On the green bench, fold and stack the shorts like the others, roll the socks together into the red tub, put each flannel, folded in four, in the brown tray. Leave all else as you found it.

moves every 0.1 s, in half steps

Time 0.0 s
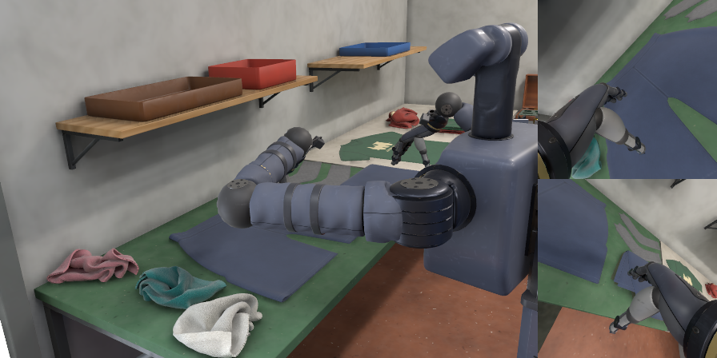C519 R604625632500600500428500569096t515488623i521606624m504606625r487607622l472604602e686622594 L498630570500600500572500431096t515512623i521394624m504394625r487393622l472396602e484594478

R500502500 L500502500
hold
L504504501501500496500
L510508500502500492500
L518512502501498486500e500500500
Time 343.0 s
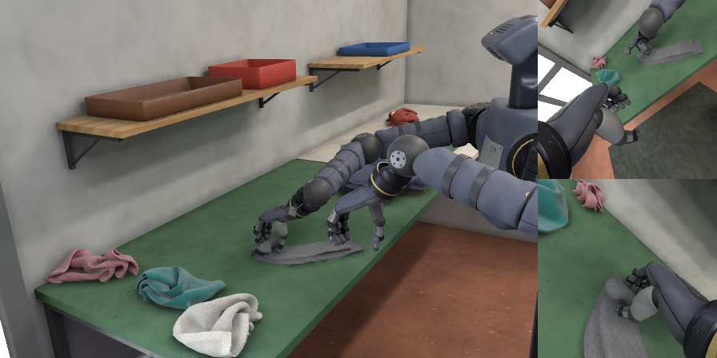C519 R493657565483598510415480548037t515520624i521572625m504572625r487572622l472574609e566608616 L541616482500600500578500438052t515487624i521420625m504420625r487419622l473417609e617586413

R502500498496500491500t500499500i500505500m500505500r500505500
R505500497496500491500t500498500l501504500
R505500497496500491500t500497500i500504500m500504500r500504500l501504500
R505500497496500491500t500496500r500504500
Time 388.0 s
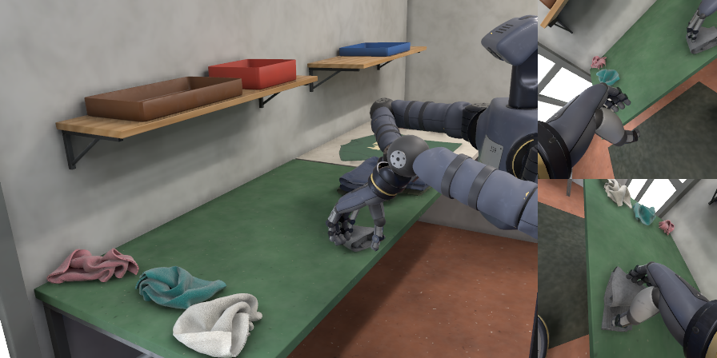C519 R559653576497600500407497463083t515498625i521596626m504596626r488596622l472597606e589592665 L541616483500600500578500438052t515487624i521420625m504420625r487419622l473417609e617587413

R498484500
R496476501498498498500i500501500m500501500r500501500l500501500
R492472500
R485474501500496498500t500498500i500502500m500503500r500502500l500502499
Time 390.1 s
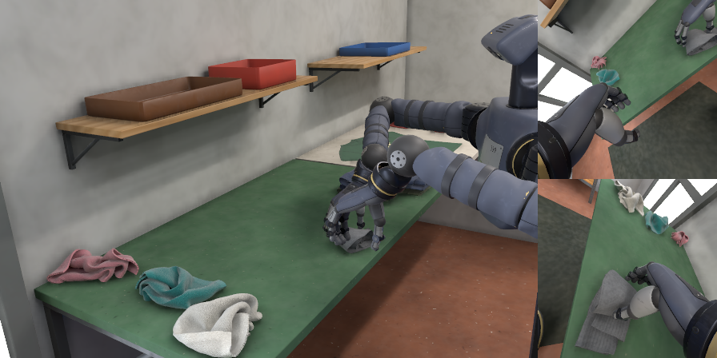C519 R549654575500600500416501446070t516509627i521592627m504596626r488599622l472600605e589591665 L542616483500600500578500438052t515487624i521420625m504420625r487419622l473417609e617586413

R498526500i500509498
R500516498t500479496
R500508498t500492498
Rt500498499
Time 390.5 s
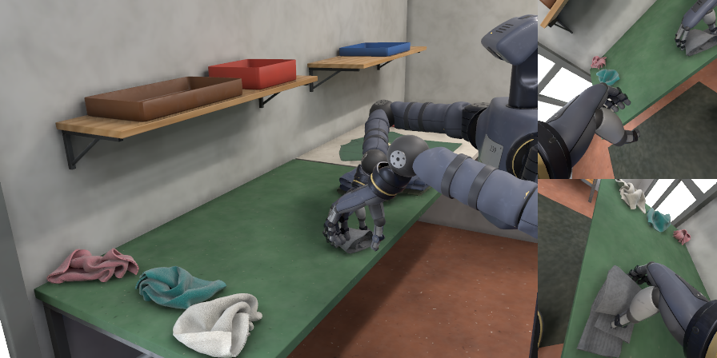C519 R549659575500600500416500446091t515493624i521599626m504599626r488599622l472600605e589593664 L541616483500600500578500438052t515487624i521420625m504420625r487419622l473417609e617586413

R500502500t500501500
hold
Rt500501500
Rt500504500i500497500m500498500r500497500l500498501
R498502500500500502500t500509502i500496501r500494500l500495502
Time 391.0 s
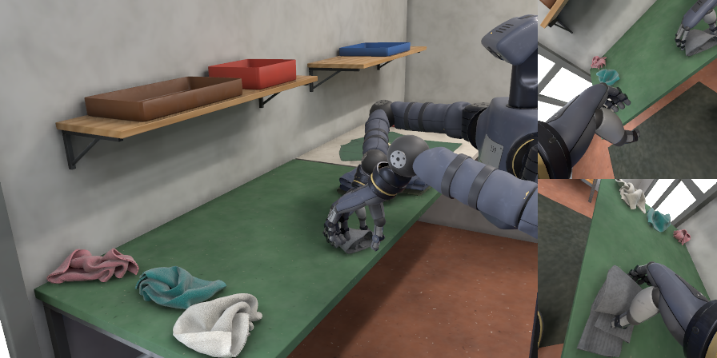C519 R549659575500600500416500446088t515495624i521598626m504598626r488599622l472599605e589593665 L541616483500600500578500438052t515487624i521420625m504420625r487419622l473417609e617586413

R498500500t500503500i500497500m500497500r500498500l500497501
R498500500500500502500t500506501i500498501m500499500r500496500l500497501
Rt500518500i500491501m500495500
R500504498498500502500t500501499i500497499r500496500l499500500
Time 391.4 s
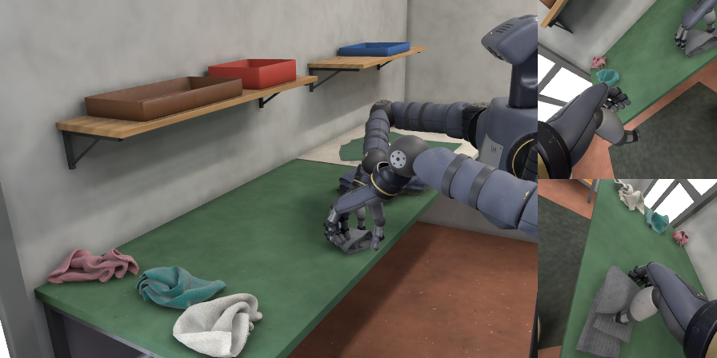C519 R548658575499600500416499446068t515509626i521591627m504594626r488593622l473591608e589593665 L542616483500600500578500438052t515487624i521420625m504420625r487419622l473417609e617586413

Rt500498499i500496499m500495500r500496500l499499501
R500502500500500502500t500496499i500501499m500495500r500496500
Rt500502500i500496500m500495500r500496500l500497500
R498502500500500502500t500503500m500495500r500496500
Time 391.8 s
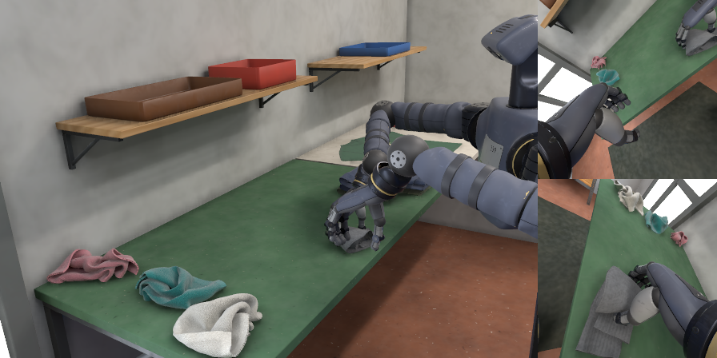C519 R548658575498600499416497446067t515506625i521589626m504588626r488588622l473588609e590594665 L542616483500600500578500438052t515487624i521420625m504420625r487419622l473417609e617586413

Rt500503500i500496500m500495500r500496500l500495500
R500502498498500502500t500503500i500496500m500495500r500496500
Ri500496500m500495500r500496500l500495500
R500502500500500502500t500503500i500496500m500495500r500495500
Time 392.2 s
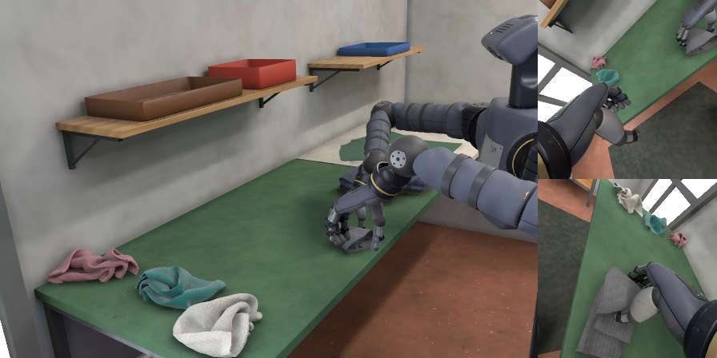C519 R548658575497600498416496446059t515509625i521584626m504582626r488584622l473582609e590594666 L542616483500600500578500438052t515487624i521420625m504420625r487419622l473417609e617586413

R498502500t500507500i500496500m500495500r500495500l500495500
R498504500500500502500t500509500i500495500m500495500r500495500
Rt500507500m500494500r500495500l500495500e500492500
Ri500495500m500495500r500495500
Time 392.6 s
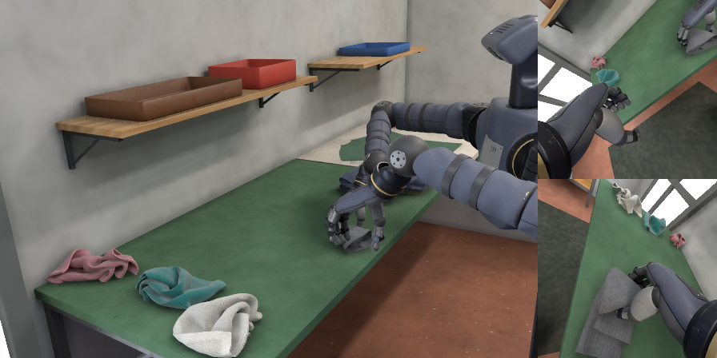C519 R548658575495600498416495446046t515516625i521579626m504576626r488577622l472577609e590594666 L542616483500600500578500438052t515487624i521420625m504420625r487419622l473417609e617586413

R500502498498500502500t500504500i500495500m500494500r500494500l500495500
Rt500504500i500494500m500495500r500494500
R500502500500500502500t500505500i500494500m500494500r500494500l500495500
R498502500500500502500t500505500i500494500r500495500l500496500
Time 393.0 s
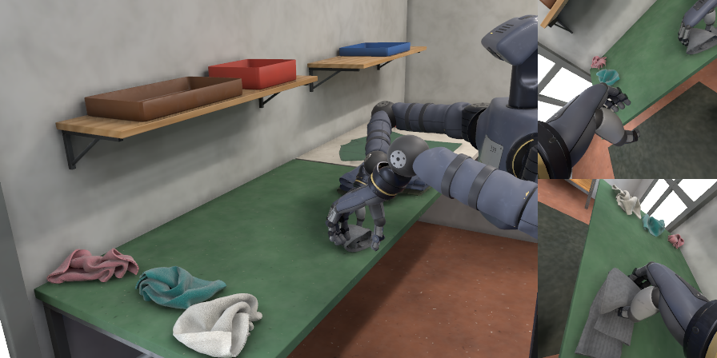C519 R548658575494600497416493446036t515520625i521572626m504570626r488570622l472572609e591594666 L542616483500600500578500438052t515487624i521420625m504420625r487419622l473417609e617586413

Rt500506500i500494500m500494500r500494500l500495500
R500502498500500502500t500506500i500494500l500496500
Rt500507499i500493499m500494499r500494499l500495500
R500504500498500502500t500507499i500493499l500496500
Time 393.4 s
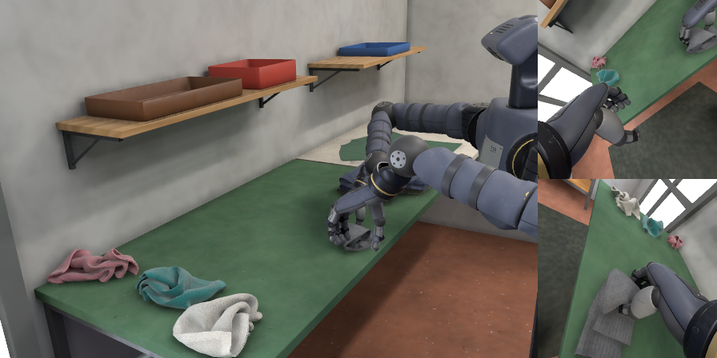C519 R548658575493600496416492446024t516526625i521566625m504564626r488564622l472566609e591595666 L542616483500600500578500438052t515487624i521420625m504420625r487419622l473417609e617586413

Rt500507500
Rm500498500r500499500
R500502498t500510497i500495499m500497499r500495500l500495500
Rt502526490i500486496m500491497r500494500l500494500
